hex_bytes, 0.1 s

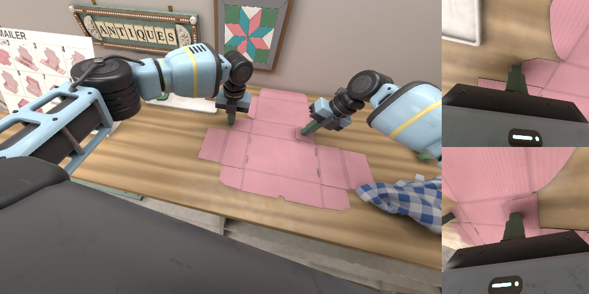R 295 446 389, -37 92 10, 90 38 -20, 0. L 39 455 447, -2 100 0, 98 2 -22, 0. Base. Head 18 54. Camera 467, 0 81 59, 100 0 0

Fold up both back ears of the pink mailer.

800800800800800800FF37FE7F97F3800800800FF3800800800800800
